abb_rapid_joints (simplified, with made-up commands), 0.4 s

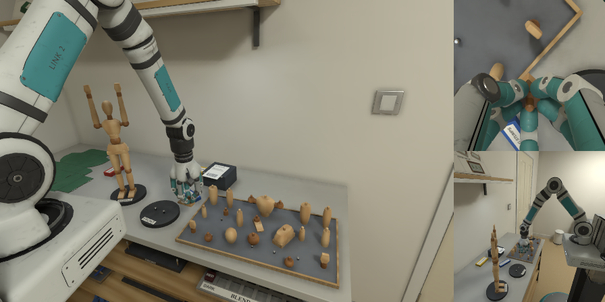R joints 10 35 120 0 25 -79, 496 -75 113, -1 0 -100, 35 94 0, 15, tips 0 -15 147, 14 -5 147, 9 13 146, -9 12 147, -14 -5 147. Torso joints 801. Camera -141 -408 600, 88 26 -41, 26 -96 -4
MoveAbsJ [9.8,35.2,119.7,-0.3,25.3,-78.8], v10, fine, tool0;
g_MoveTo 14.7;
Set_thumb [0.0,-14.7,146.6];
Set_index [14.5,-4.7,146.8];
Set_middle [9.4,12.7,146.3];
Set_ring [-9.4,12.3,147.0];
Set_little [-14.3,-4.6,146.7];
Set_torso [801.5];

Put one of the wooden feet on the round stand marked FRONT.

MoveAbsJ [6.7,35.5,119.8,0.7,24.6,-94.3], v80, fine, tool0;
g_MoveTo 0.0;
Set_thumb [0.0,-3.9,140.8];
Set_index [-0.5,0.0,137.6];
Set_middle [0.6,-0.1,137.6];
Set_ring [0.5,-1.4,137.2];
Set_little [0.0,0.2,138.3];
